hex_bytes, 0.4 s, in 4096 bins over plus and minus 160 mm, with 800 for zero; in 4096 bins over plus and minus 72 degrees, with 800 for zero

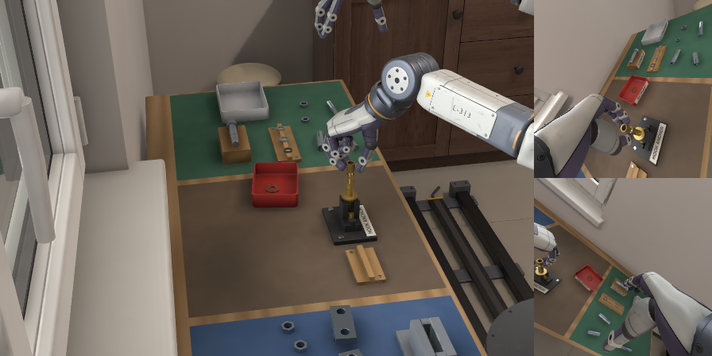R 149 575 1442, 0 100 0, -99 0 -14, 96, tips 15 -12 123, 21 106 124, 4 106 125, -13 107 122, -28 104 102. L 129 729 1201, 1 100 -1, 86 -1 -52, 15, tips 16 -32 124, 24 -61 125, 7 -62 125, -10 -43 56, -22 -42 51. Camera 867, -2 53 85, 100 3 0

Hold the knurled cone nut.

8018008008008008000008008008008008008008008008008008008008008008007FE7F780580880132FD98800800800800800800800800800800800800800800800
